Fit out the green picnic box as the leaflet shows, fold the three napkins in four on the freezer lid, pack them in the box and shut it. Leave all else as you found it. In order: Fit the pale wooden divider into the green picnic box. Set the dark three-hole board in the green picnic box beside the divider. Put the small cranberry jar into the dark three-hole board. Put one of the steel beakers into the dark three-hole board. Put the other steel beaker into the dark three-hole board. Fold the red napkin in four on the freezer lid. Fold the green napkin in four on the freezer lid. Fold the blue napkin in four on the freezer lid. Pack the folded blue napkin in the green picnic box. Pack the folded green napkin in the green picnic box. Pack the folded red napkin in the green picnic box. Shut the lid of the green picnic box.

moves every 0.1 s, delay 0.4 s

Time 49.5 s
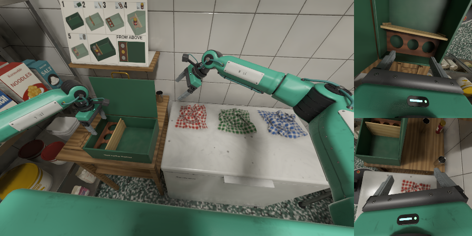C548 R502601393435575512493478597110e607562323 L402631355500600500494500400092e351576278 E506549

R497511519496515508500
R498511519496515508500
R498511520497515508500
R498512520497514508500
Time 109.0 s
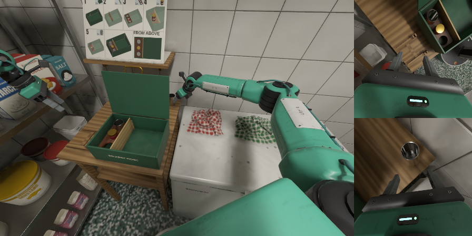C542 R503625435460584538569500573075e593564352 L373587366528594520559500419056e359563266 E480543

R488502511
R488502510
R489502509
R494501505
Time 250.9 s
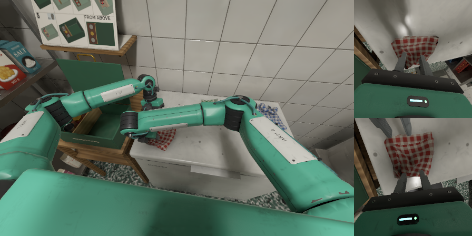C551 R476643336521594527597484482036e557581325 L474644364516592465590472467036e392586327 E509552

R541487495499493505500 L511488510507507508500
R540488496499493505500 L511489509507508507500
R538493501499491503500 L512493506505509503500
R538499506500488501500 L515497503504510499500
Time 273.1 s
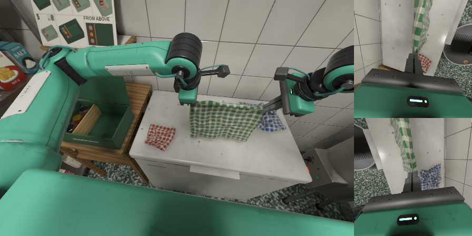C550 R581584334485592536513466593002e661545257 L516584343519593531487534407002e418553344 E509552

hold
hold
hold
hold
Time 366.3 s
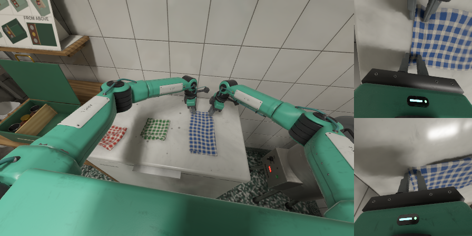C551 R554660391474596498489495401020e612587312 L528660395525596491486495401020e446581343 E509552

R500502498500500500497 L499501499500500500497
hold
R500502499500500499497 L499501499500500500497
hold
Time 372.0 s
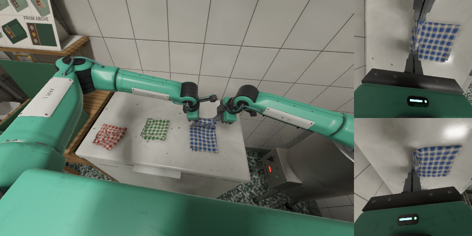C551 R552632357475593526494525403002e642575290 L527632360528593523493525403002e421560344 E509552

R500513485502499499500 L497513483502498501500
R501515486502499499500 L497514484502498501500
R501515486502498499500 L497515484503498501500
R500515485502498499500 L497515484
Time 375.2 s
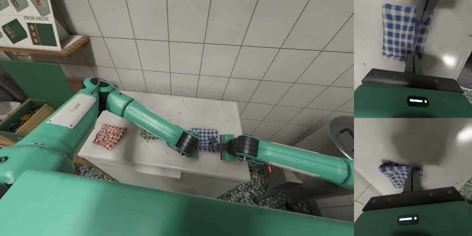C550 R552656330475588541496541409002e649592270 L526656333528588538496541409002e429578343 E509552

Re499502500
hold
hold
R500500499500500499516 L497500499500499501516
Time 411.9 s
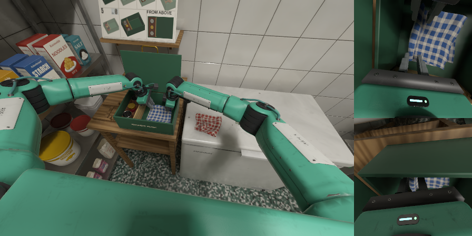C551 R487649392476595520490518402022e573587323 L461648396528595515490519402021e383568326 E509552

R503472489498500500500 L501472489498499500500
R504469486496499500500 L501469486497499500500
R504469486496499501500 L501469485496500501500
R503469486496499501500 L501469486496500501500e497484499
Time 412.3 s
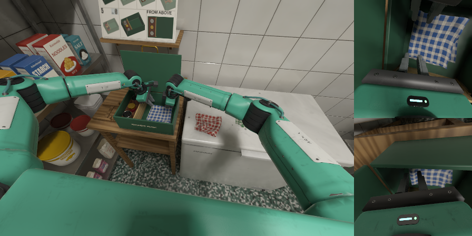C551 R487644394477594526490525404022e575585324 L462644398528594521490524404021e382566325 E509552

R504472487496499500500 L501471487496499500500
R503482492 L501482491
R501494497499500500500
hold
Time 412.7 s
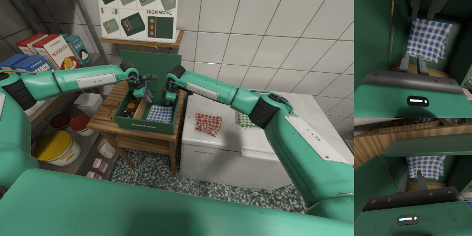C551 R488631389476594523491521403022e580579325 L462631393528594518491521403021e379560323 E509552

hold
hold
hold
R517497491498500500522 L517497491498500501522
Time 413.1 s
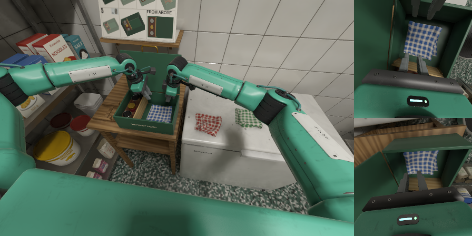C551 R489623386476595519492518402022e581576326 L462622390528595515492518402021e377556323 E509552

R533496483496501501500 L532496484496501501500
R540495481495501501500 L540495482495501501500
R539495481494501501500 L539495482495501501500
R537496481494501501500 L536495481495501501500
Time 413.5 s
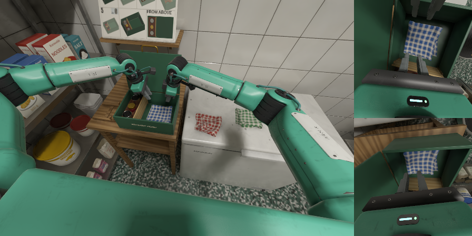C551 R489623386476595519492517402022e581576326 L462623390528595515492518402021e377556323 E509552

R536497482495500500500 L536496482495501501500
R537501487496500500500e531499486 L538500487496501500500e530500516
R539505491497501500500 L539505491498500500500
R540508493498501500500 L540507492499500500500
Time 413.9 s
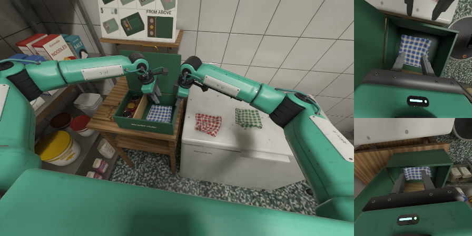C551 R502621380475596514490511401044e596577322 L475621384527596508491511401043e386556329 E509552

R539508493498500500500 L539508493498501500500
R539507493498500500500 L539507493
R538507492498501500500 L539507493499500500500
R538507492 L539507493499500500500
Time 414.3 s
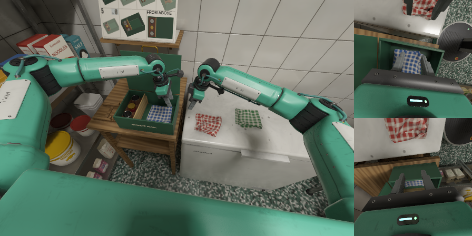C551 R521622373475597507489504401044e611577316 L494622378526596501489504401043e398556336 E509552

R535507493499500500500 L535506493499501500500
R521504496 L521503495
R506500498 L506500498500500500500
hold
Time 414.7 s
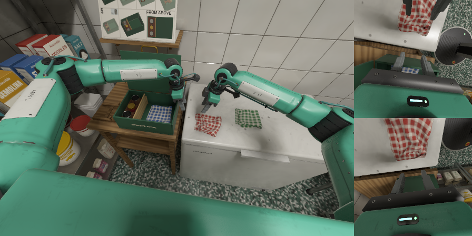C551 R538626371475597504488501401044e623579308 L512626376526597498489501401043e413559342 E509552

hold
L499499499
hold
hold
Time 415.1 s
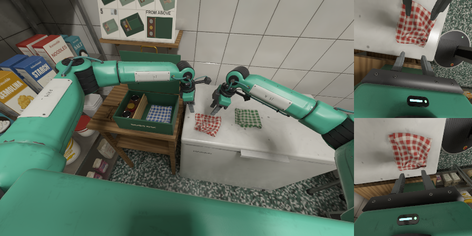C551 R548628369474597503488500401044e628579303 L521628375525597497488500401043e421561344 E509552

R499500500
hold
R499499499
hold
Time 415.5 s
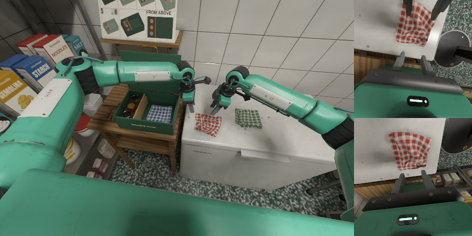C551 R548628369475597503488500401044e629579303 L522628375526597497488500401043e422561344 E509552

hold
B501497500
B505489500
B510477500
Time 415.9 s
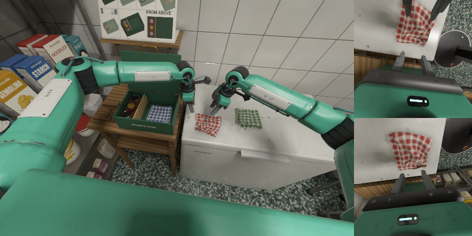C551 R548628369475597503488500401044e629579303 L522628375526597497488500401043e422561344 E509552

B515466500
B519457500
B522450500
B523445501
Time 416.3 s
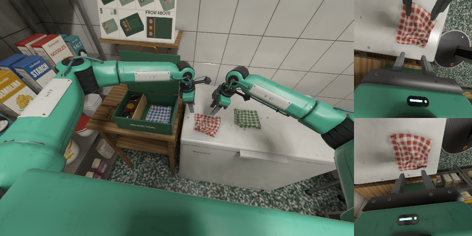C550 R549628370475597504488501401044e629579303 L522628375526596497488500401043e422561345 E509552

B524444501
B524445500
B522448500
B519454500
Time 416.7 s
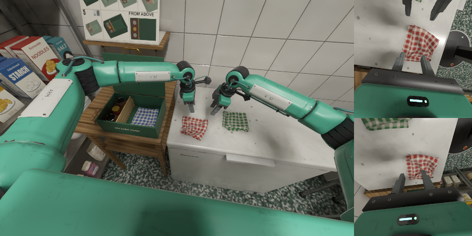C551 R548628370475597503488500401044e629579303 L522628375526597497488500401043e422561344 E509552

B516463500
B512473500
B507484500
hold
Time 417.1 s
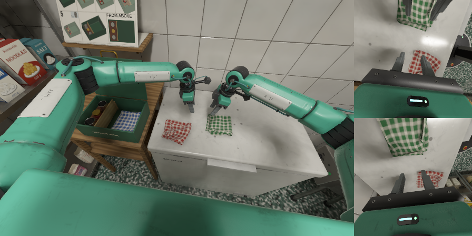C551 R548628369475597503488500401044e628579302 L521628375525597497488500401043e421561344 E509552

hold
hold
hold
hold
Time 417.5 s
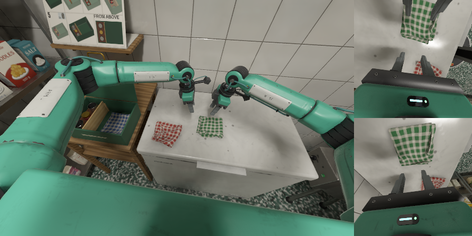C551 R547628369474597503488500401044e627579302 L521628374525597497488500401043e420561344 E509552

hold
hold
hold
hold
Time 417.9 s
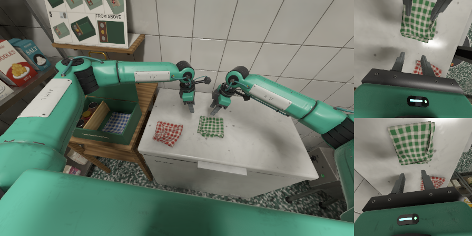C551 R548628369475597503488500401044e629579303 L522628375526597497488500401043e422561344 E509552

hold
R507508503499500500500 L508508503499500500500
R515516506 L516516506
R518519507499500500500 L520520507499501500500
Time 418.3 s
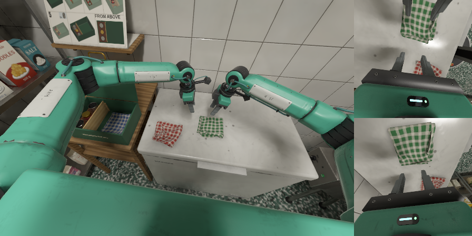C551 R548628369475597503488500401044e629579303 L522628375526597497488500401043e422561344 E509552

R518518507498500500500 L519519507499501500500
R517518507 L518518507499500500500
R517518507499499500500 L518519507499500500500
R517518507499499501500 L518519507499500500500
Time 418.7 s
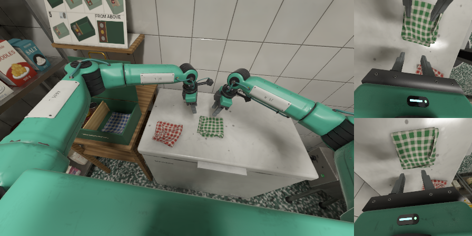C551 R552633372475597502488499401044e629581302 L526633377526597496488499401043e426563345 E509552

R517518507499500501500 L518519508499500500500
R517518507499500500500 L518518508499501500500
R515516507499500500500 L517517506499501500500
R509510503499500500500 L510509503
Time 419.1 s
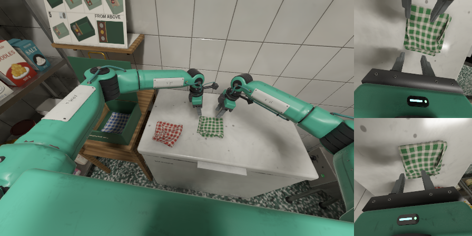C551 R560642375474597499489496401044e629583301 L534642381525597493487496401043e437569345 E509552

R502502500 L502502501
hold
R498498499
hold
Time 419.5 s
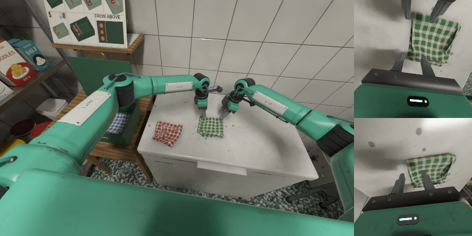C551 R567649379473596497489494401044e628586300 L542650384525596491486494401043e449575344 E509552

hold
hold
L498499499
hold
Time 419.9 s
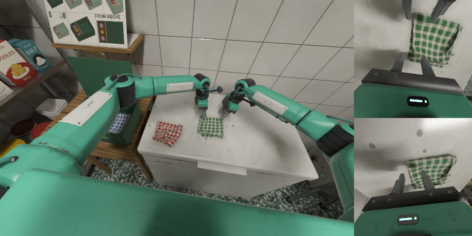C551 R568650379473596497490494401044e629586300 L542651384525596491486495401043e451575344 E509552

hold
hold
R499507499 L499506499499500500500
R500514500499500500500 L500514499
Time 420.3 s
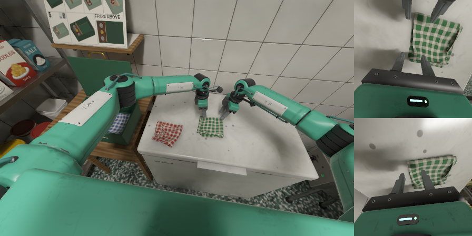C551 R567650379473596497490494401044e628586300 L542651384525596491486495401043e450575344 E509552

R500517500 L500518499499500500500
R499516499 L499516500
R499512498 L499511499
R499506499 L499505499
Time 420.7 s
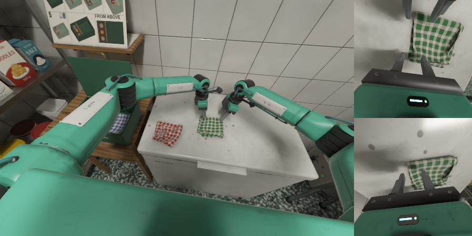C551 R568652379473596497490494401044e628587300 L542653385525596490486494401043e451576344 E509552

R499503499 L499503498
R499502499 L499503499
hold
L499502499
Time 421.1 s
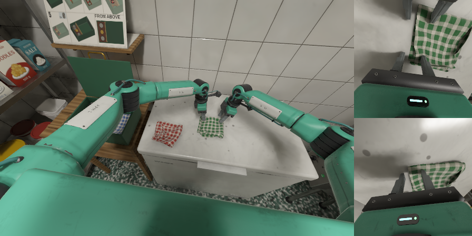C551 R568658379473596496490493401044e626590300 L542659385524596489486493401043e453580342 E509552

R500501500
hold
R500501499500500499497 L499502499499500500497
hold
R499501499500500500497 L499502498500500500497
R499501498
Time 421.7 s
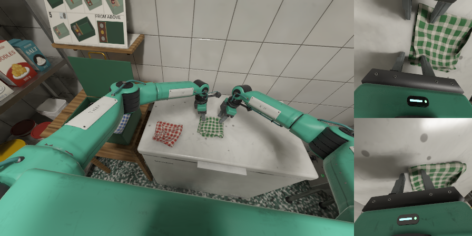C550 R568659379473596496490493401044e626591300 L542660385525596490486493401043e454581342 E509552

R499501498500500500497 L499502497499500500497
R499501498
R499501498500500500497 L499502497499500500497
hold
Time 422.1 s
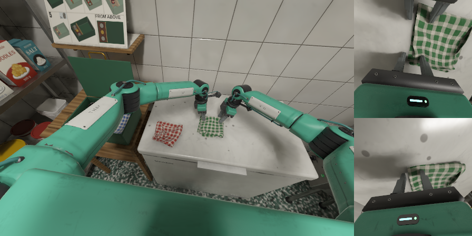C551 R568659379474596496490493401039e626590300 L542660385525596490486494401038e454581342 E509552

R500501498500500500497 L499502497500500500497
hold
R499502498501500500497 L499501497500500500497
R499502497
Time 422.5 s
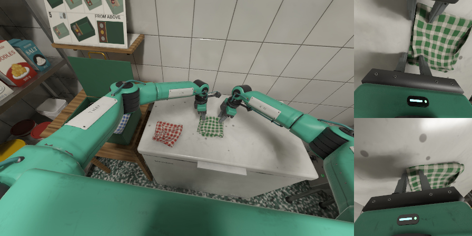C551 R568659379473596496490493401033e626591300 L542660385525596490486493401032e454581342 E509552

R500501497500500499497 L499502498500500500497
L499502498
R499502498500500500497 L499502497500500500497
hold
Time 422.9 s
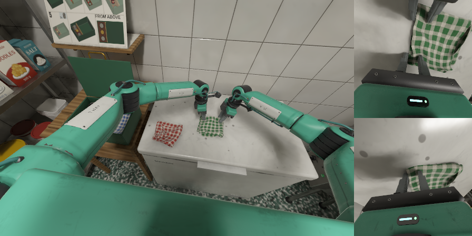C551 R568659378473596496490493401027e626591300 L542660384525596490486493401027e453581342 E509552

R499502498500500500497 L498502498500500500497
R499502498 L498502498
R499502498500500500497 L498502498499500500497
R500502497 L498502498
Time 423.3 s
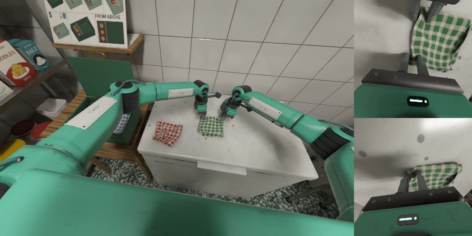C551 R568659378473596496490493401021e627591300 L542660384525596490486493401022e453581342 E509552

R500502497500500499497 L498502497500500500497
hold
R499502498500500500497 L498502499500500500497
L499502499
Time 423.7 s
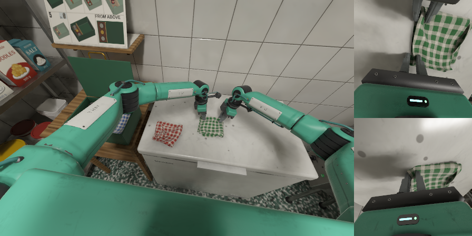C550 R567659377473596495490493401016e627591300 L542660384525596490486493401017e453581342 E509552

R499503499500500500497 L499502498500500501497
hold
R499503498 L498503499500500500500
hold
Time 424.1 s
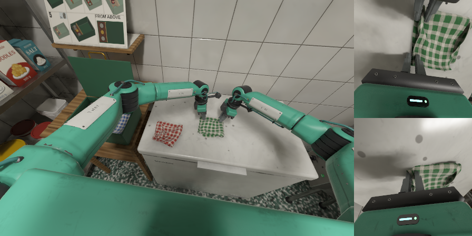C551 R568659377473596496490493401011e627590299 L542660383525596490486493401012e453581342 E509552

hold
hold
hold
hold
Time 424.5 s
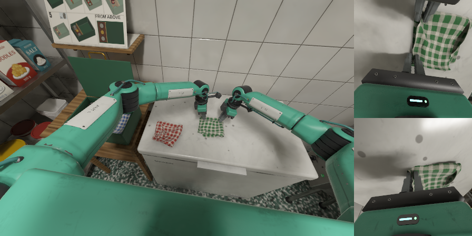C550 R567659377473596496490493401008e627591299 L542660383525596490486493401009e453581343 E509552

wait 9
R499502498 L498502499
R499501498 L498501499
R499500499 L498500499
L498499499500500500495
R499500499500500500495
hold
hold
R500504499
hold
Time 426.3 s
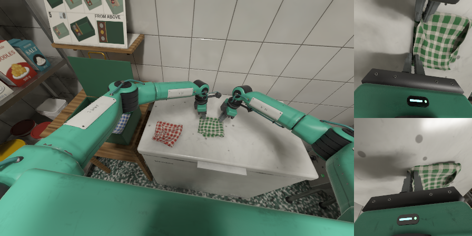C551 R567659377473596496490493401007e627590299 L542659383525596490486493401007e452581342 E509552

L498501499500500501490
hold
hold
R500498499501500499500 L498495499501499500500
R500492498502501499500 L498489499502499500500
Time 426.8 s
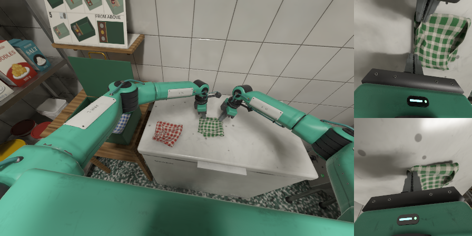C550 R567658377473596496490493401003e627590299 L542659383525596490486493401002e452581343 E509552

R500488498503501499500 L498486499502499500500
R500485499503501499500 L498484498502500500500
R500485499503501500500 L498484497503500499500
R499486498502500500500 L498485498503499499500
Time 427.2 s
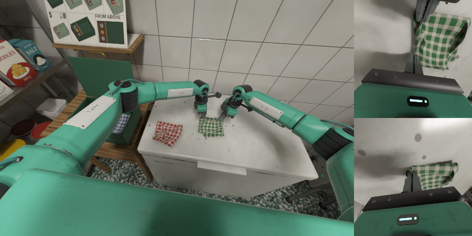C551 R567657377473596496490493401002e628590299 L542658383525596490486494401002e452580343 E509552

R499486499502500499500 L498486499502499500500
R499487499502501499500 L498487499502499500500
R500491499 L499491499
hold
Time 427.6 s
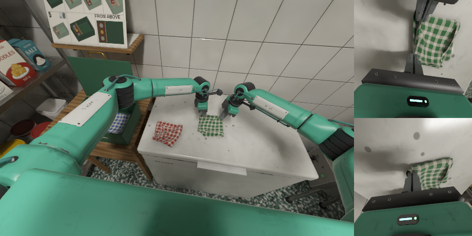C551 R567652376474596501488497401002e631588297 L542652382526596494487497401002e448576344 E509552

L498499499
hold
hold
R498489496 L497489496
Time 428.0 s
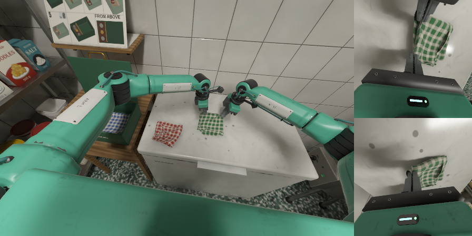C551 R567647376474597503488500401002e632586297 L542647382526597497488500401002e446573345 E509552

R497479494 L496479494
R497474493 L496475493
R497475493 L496475492
R498476494 L496475493
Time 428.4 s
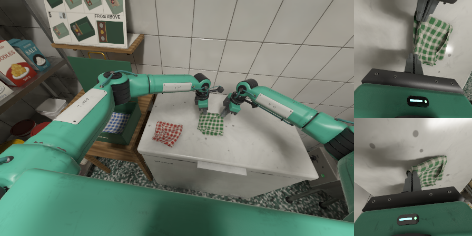C551 R567647376474597503488500401002e632586296 L542647382526597497488500401002e446573344 E509552

R498476493 L496476493
R497475493 L496476493
R496475493 L494476493
R491475494 L489475494
